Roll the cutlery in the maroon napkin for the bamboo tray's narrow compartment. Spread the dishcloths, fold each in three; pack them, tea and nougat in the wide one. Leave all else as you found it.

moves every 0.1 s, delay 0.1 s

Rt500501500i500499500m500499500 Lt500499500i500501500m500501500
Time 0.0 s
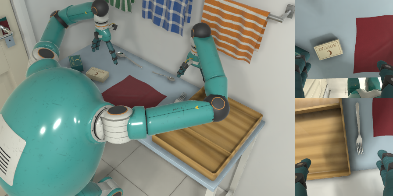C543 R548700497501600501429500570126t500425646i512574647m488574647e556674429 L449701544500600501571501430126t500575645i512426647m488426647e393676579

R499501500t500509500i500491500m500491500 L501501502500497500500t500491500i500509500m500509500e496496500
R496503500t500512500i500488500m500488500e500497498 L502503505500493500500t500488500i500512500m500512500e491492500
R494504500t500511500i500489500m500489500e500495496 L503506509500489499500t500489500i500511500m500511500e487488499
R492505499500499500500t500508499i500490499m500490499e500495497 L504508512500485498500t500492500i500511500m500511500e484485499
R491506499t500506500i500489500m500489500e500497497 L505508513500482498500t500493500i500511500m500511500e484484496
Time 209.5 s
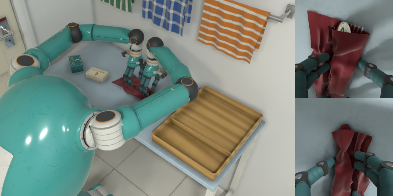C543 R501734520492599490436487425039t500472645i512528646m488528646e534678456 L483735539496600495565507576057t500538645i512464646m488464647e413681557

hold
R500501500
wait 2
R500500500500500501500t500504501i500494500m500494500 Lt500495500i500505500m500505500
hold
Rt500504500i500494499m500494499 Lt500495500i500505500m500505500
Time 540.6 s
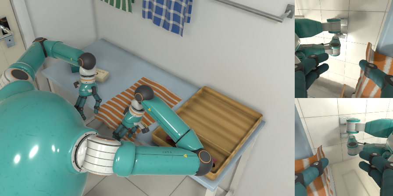C543 R475734446465593492438470428060t500461646i512538646m488538647e542706398 L436734479497594465562529573060t500539646i512462647m488462646e378692543

hold
hold
hold
hold
hold
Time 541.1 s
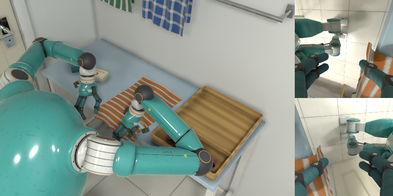C543 R475733446465593492438470427060t500461646i512538646m488538647e542706398 L436734479497594465562529573060t500539646i512462647m488462646e378692543

hold
hold
hold
hold
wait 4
R504489504500499497500t500506500i500494500m500494500e503487508 L504489504502501500500t500494500i500506500m500506500
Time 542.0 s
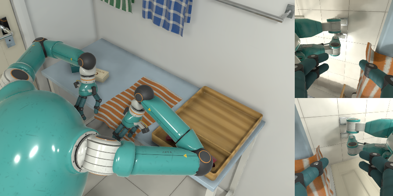C543 R475734446465593492438470428060t500461646i512538646m488538647e542706398 L436734479497594465562529573060t500539646i512462647m488462646e378692543

R508478509500499495500t500509500i500492500m500492500e506471514 L509478509505501501500t500491500i500508500m500508500
R512475516500502493500t500509498i500493499m500493499e506464516 L514475515507498501500t500491498i500507499
R516477521500505492500t500502500i500498500m500497500e504462516 L517477519508495501500t500497500i500502500m500502500
R520482525500510492500t500505500i500495500m500495500e502467512 L521482523508490502500t500495500i500505500m500505500
R522488527500514492500e500471510 L523488526508486502500
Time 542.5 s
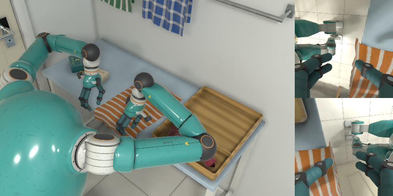C543 R481724452475596493433477429044t500470645i512531646m488531646e544692404 L441724486497596474559523577044t500530645i512469646m488469646e384685543

R523491530500516492500m500496500e498477512 L526491528508484501500t500497500
R524493532501516492500t500511497i500492498m500491498e497484513 L527493529508484500500t500489497i500508498m500508498
R524495533501516492500t500500501i500499500m500499500e496483514 L527494531508484500500t500499500i500501500m500501500
R524496533501516492500t500498501e495481515 L527495530508484501500t500502501
R523496532501517491500 L527496529509483501500
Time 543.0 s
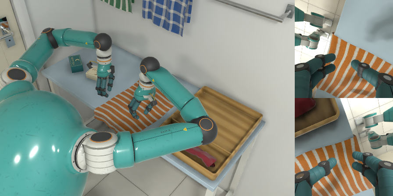C543 R494719469488599498413488452028t500478644i512524645m488523646e544680411 L456719502500599487534512593028t500522644i512477645m488476645e391679542

R522498530501517492500 L526498527508483500500
R521499528501517494500 L524499526506483500500t500501500
R520500527502517496500 L523501525504483499500
R519501526503517498500 L522501523503483498500
R519503525503518499500 L522502522502482497500
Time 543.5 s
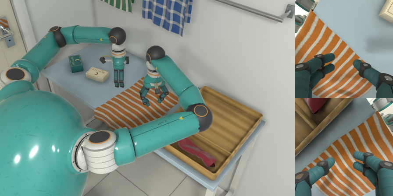C543 R506718486500600501402500483035t500473646i512526646m488526647e540676419 L470718517501600500502500600036t500527646i512474646m488474646e400676540

R518504524503518499500 L521504522502482497500
R519504524503518498500 L521505523501482497500
R518505524503518499500 L520505522501482497500
R517507523503518499500 L520506521502482497500
R517508522503517499500 L520507520502483497500
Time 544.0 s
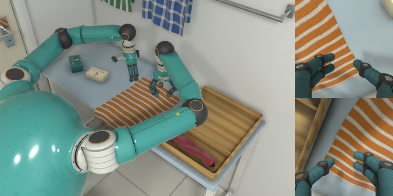C543 R517720499502600505402501517035t500473646i512526646m488526647e537676425 L481720530505600503467499595036t500527646i512474646m488474646e406677538

R517508522503517499500 L519508519501483497500
R516509521503518499500 L518510519501482497500
R514510520503518498500 L517511518502482497500
R513511518503516498500 L516510516502484497500
R512511515503514499500 L514510514501486498500
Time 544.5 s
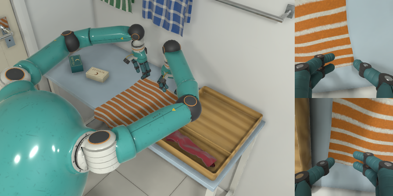C543 R526725511506599509413501549035t500473646i512526646m488526647e533678432 L492725540508599507438499578036t500527646i512474646m488474646e414679535

R509509511502511500500 L511509510501489498500
R506506508501508500500 L507506507501492498500
R503503505501504499500 L503503504
L501501502500499500500
L500500500
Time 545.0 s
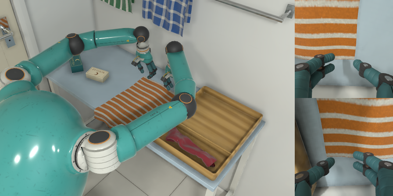C543 R530729517509599510424500565035t500473646i512526646m488526647e530680436 L497729546509599510424500565036t500527646i512474646m488474646e418680533

hold
hold
R501501499 L501502499500500499500
R502503497501500501500 L503504498
R503506496502500501500 L504506498500500499500
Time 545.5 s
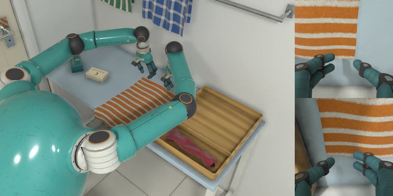C543 R530729517509599511424500565035t500473646i512526646m488526647e530680436 L497729545510599510424501565036t500527646i512474646m488474646e418680532

R504508496502500501500 L504508498500500498500
R503509497502500502500 L503509499500500498500
R502508498502500502500 L502509499500500498500
R501508499 L501509499
R500508500501500500500 L500507500
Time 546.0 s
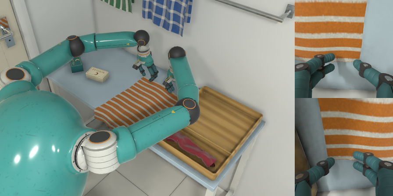C543 R532733515506599514424496565035t500473646i512526646m488526647e533683432 L499733544513599510424503565036t500527646i512474646m488474646e418683532

R500506500 L500505500
R500504499 L500504500
R500502500 L500503500
R500502500
hold
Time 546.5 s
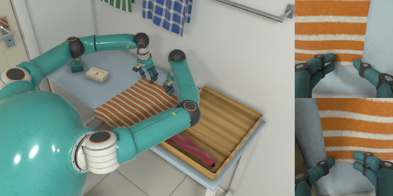C543 R532735515507599515424495565035t500474646i512526646m488526647e534684431 L499736544513599510424503565036t500527646i512474646m488474646e418684532

hold
R501502501 L501501502
R503502503t500499500 L503501503
R505502505 L504501505
R506502507 L505501507
R507501508 L506501509
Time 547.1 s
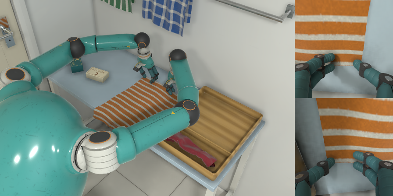C543 R533735516507599515424495565035t500474645i512526646m488526647e533684433 L500736546513599510424503565036t500527645i512474646m488474646e419684532

R508501509 L507501509
R508502510 L508501510i500500501
R508502510t500498500 L509501510
R509501510 L509501510
R509501510 L508501510
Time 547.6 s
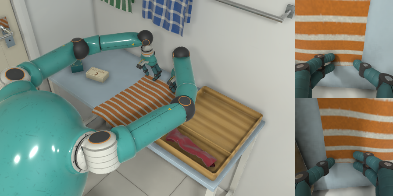C543 R537735521506599515424495565035t500473645i512526646m488526647e529684437 L504736550513599510424503565035t500527645i512475647m488474646e424683528

R508501510t500499501 L507501510i500499500
R507501508m500499500 L506501509
R506502507t500503500i500497500m500497500 L506501507
R505502506t500501500i500500501m500501500 L505501506
R503502504m500501500 L503501504
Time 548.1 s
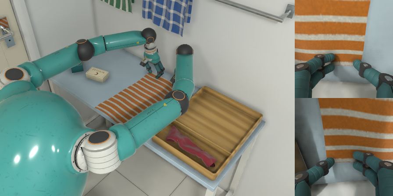C543 R541735526506599515424495565035t500473645i512525646m488525647e524682443 L508736555513599510424503565036t500527645i512474647m488474646e430682523

R502502503t500499500i500501500 L502501502
Ri500501500
Rt500498501 L501501501
hold
hold
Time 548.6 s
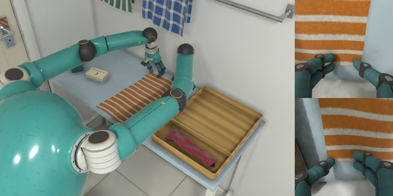C543 R542735527507599515424495564035t500474645i512525647m488526647e523682445 L509736556513599510424503565036t500527645i512474647m488474646e432681522

R501496500 L500495501
R501491500 L500490501
R500489500 L500489500
R500491500t500501500 L500492499
L501495500
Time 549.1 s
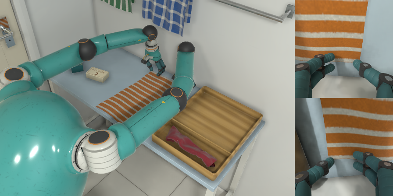C543 R542732527507599515424495564036t500472646i512526647m488526647e523681445 L509733556513599510424503565036t500527645i512474647m488474646e432680522

hold
hold
R499500500
hold
hold
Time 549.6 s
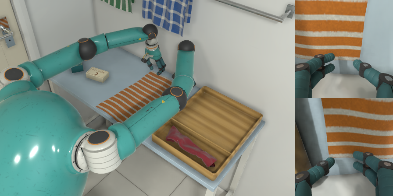C543 R542731527507599515424495564035t500473646i512526647m488526647e523680445 L509732556513599510424503565036t500527645i512474647m488474646e433679522

hold
R500503500 L500504499
R499506500 L500507499
R498508501499500499500 L500508500
R499507501 L500507499
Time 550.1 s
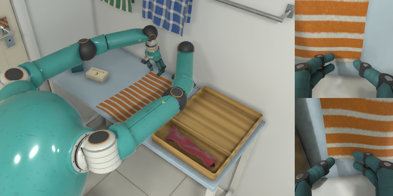C543 R542733527507599515424495565035t500473646i512526647m488526647e523681445 L509734556513599510424503565036t500527645i512474647m488474646e433680522

R499507500 L500507499
R499507499 L500507500
hold
R500503500 L500503500
hold
Rt500499500
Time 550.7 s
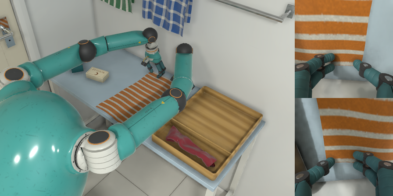C543 R541735527508599514424497565035t500474646i512526647m488526647e522682445 L509736556513599510424503565036t500527645i512474646m488474646e432681522

Rt500505500i500496500m500496500 Lt500496500i500504500m500503500
R499503501t500506500i500495500m500495500 Lt500495500i500505500m500504500
Ri500495500m500495500 L501504499m500504500
R499504501t500506500i500495500m500495500 Lt500495500i500505500m500504500
R500504501t500506500i500495500m500495500 L501504500t500495500i500505500m500504500
R500504501t500506500i500495500m500495500 L501504500t500495500m500504500
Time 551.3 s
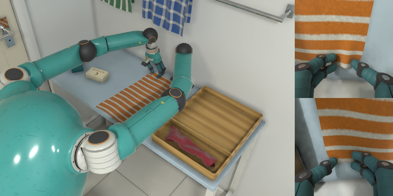C543 R541735527508599514424496565024t500480646i512522647m488520647e522682445 L509736555513599510424504565026t500521645i512477646m488479646e433681522

R500504501t500506500i500494500m500495500 L501504500t500495500i500505500m500504500
R500504501t500506500i500494500m500495500 L501505500t500495500i500505500m500504500
R500504501t500506500i500494500m500495500 Lt500495500m500504500
Rt500506500i500494500m500495500 L500504500t500495500i500505500m500504500
R500504500t500506500i500499500m500495500 L500504500t500495500m500504500
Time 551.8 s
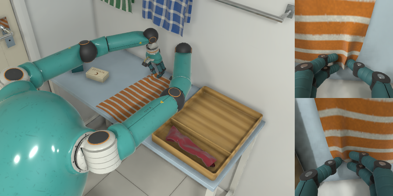C543 R540735528507599515424496565009t500489646i512518647m488512647e521682446 L510736555514599510424504565014t500514645i512481646m488485646e433681521

R500504500t500506500m500495500 L501505500t500495500i500505500m500504500
Rt500506500m500495500 Lt500495500i500505500m500504500
R500504501t500506500m500495500 L500504500t500495500m500504500
Rt500504499m500495500 Lt500495500i500504500m500504500
R499504501m500494499 L500505501t500495500i500504500m500505500
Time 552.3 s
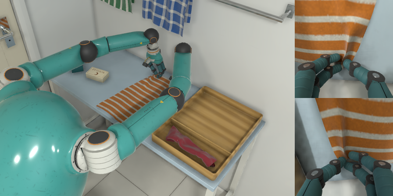C543 R540735528507599515424496565000t500497646i512517647m488506647e521682446 L511736554514599510424504565002t500507646i512485646m488490647e434681520

R499504502t500503499i500498500m500497499 L501505500t500495500i500505500m500505500
R499504502t500507497i500496499m500495497 Lm500506499
R498504502t500510495i500494498m500493496 L501505500t500499499i500505500m500507499
L501505500t500497499i500501500m500503499
R500503501 Lt500493497i500503499m500506497
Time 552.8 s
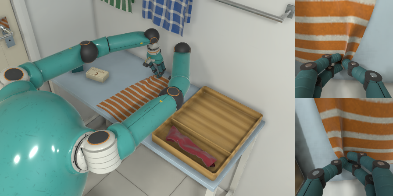C543 R539736529507599514424496565000t500499645i512514645m488505647e520682447 L511736554513599510424504565000t500506647i512487647m488492648e435681520

R500503501 L501504500t500489495i500505498m500508496
R499503501 Lt500488495i500507498m500509496
R499504502 L501504499i500506498
L502504499
R499503502
